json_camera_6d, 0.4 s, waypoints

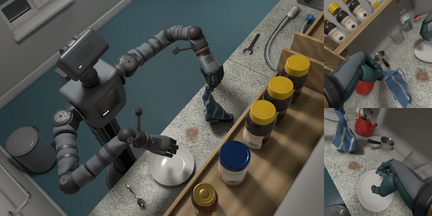R 16 151 1198, 19 29 94, 97 9 -23, 40, tips 15 19 124, 21 75 125, 4 74 125, -13 76 122, -28 77 109. L 203 -93 1203, 24 74 63, -37 -52 76, 0, tips 15 -38 125, 22 -52 126, 4 -49 126, -13 -47 122, -28 -49 109. Camera 2136, -14 -56 -82
{"right": {"position": [0.016, 0.151, 1.198], "rotation": [0.147, -0.952, 0.267, 0.970, 0.087, -0.225], "gripper": 0.040, "thumb": [0.015, 0.019, 0.124], "index": [0.021, 0.075, 0.125], "middle": [0.004, 0.074, 0.125], "ring": [-0.013, 0.076, 0.122], "little": [-0.028, 0.077, 0.109]}, "left": {"position": [0.203, -0.093, 1.203], "rotation": [-0.895, 0.420, -0.150, -0.375, -0.524, 0.765], "gripper": 0.000, "thumb": [0.015, -0.038, 0.125], "index": [0.022, -0.052, 0.126], "middle": [0.004, -0.049, 0.126], "ring": [-0.013, -0.047, 0.122], "little": [-0.028, -0.049, 0.109]}}

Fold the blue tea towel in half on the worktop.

{"right": {"position": [0.015, 0.152, 1.198], "rotation": [0.144, -0.955, 0.259, 0.970, 0.084, -0.230], "gripper": 0.040, "thumb": [0.015, 0.019, 0.124], "index": [0.021, 0.075, 0.125], "middle": [0.004, 0.074, 0.125], "ring": [-0.013, 0.075, 0.122], "little": [-0.027, 0.077, 0.109]}, "left": {"position": [0.191, -0.112, 1.141], "rotation": [-0.957, 0.287, -0.047, -0.186, -0.481, 0.857], "gripper": 0.000, "thumb": [0.020, -0.078, 0.103], "index": [0.019, -0.028, 0.115], "middle": [0.005, -0.037, 0.119], "ring": [-0.013, -0.047, 0.122], "little": [-0.028, -0.050, 0.109]}}
